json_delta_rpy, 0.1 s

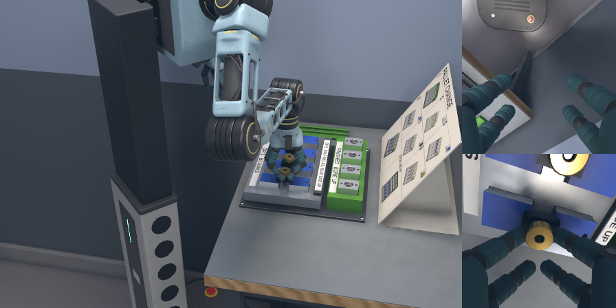R 196 -227 51, -6 -11 -99, 88 -47 0, 22, tips 19 -19 131, 19 20 131, -19 9 128, -19 -11 128. L 241 181 104, 0 0 -100, -8 100 0, 52, tips 19 34 131, 19 -34 131, -19 -34 131, -19 34 131. Base. Camera -548 -1219 922, 42 72 -55, 85 -52 -3

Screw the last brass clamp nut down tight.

{"right": {"position": {"x": -1.9, "y": 3.1, "z": 0.0}, "rotation": {"roll": 0.0, "pitch": -0.1, "yaw": -11.9}, "grip": 0.07}}
